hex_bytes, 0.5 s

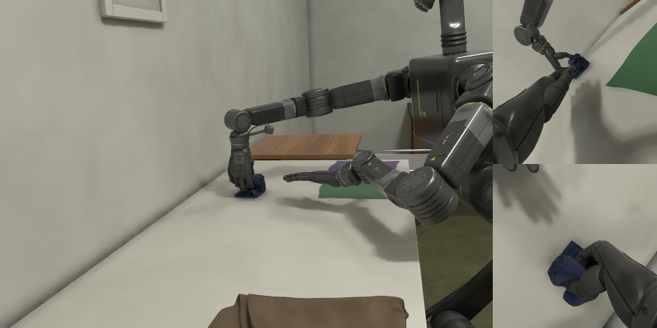R -12 406 1584, 19 75 63, -22 66 -72, 21, tips 16 27 125, 22 62 126, 4 64 125, -13 57 122, -28 59 110. L 168 431 1400, -42 87 24, 64 48 -60, 30, tips 55 -104 74, 26 -144 97, 4 -153 102, -18 -145 97, -40 -123 85. Base. Camera 1227, -1 21 98, 100 7 0

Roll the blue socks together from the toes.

80688B79F3F081080B33080369D8027FF97E7F67FF95F8007FE9B87F88069A67DC8018017FE800800800B0A800800800800800800800800800800800800800800800800800800
